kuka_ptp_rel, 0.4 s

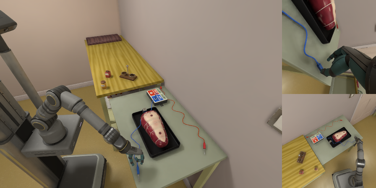R joints 9 35 -19 89 34 18 -62, 585 -233 43, 3 -37 -93, 100 7 0, 18, tips 13 18 105, 13 61 105, 6 36 62. Torso joints 461. Base. Camera 598 -573 772, 3 78 -63, 100 -6 -2

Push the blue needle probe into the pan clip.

PTP_REL {A1 2.19, A2 2.07, A3 1.92, A4 -0.71, A5 1.08, A6 -1.61, A7 -1.48}
GRIP(12.7)
SET_thumb({thumb_x -0.1, thumb_y 3.8, thumb_z -0.5})
SET_index({index_x -0.3, index_y -2.1, index_z -0.2})
SET_middle({middle_x -1.0, middle_y 0.0, middle_z -0.1})
